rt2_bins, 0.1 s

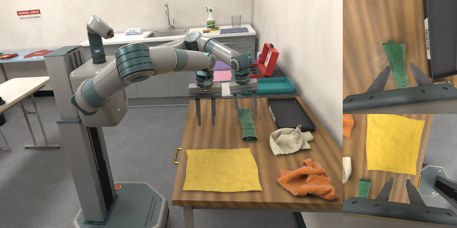R 556 -206 957, 0 0 -100, -100 0 0, 45. L 747 44 878, 14 0 -99, 99 -2 14, 72. Base. Camera 604 -1266 1497, -16 89 -42, 99 14 -9

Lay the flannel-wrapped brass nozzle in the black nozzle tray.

0 128 128 128 128 128 128 165 127 127 121 128 128 129 115 128 128 128
